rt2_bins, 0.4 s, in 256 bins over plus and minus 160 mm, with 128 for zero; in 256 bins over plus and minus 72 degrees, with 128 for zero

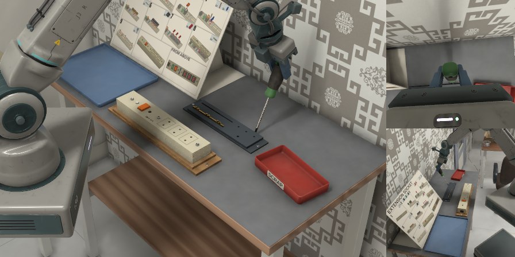R 629 306 163, 29 27 -92, 66 -75 -1, 32. Base. Camera 434 -976 951, -1 80 -60, 100 1 -1

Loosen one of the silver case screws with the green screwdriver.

0 110 112 136 117 141 127 186 128 128 128
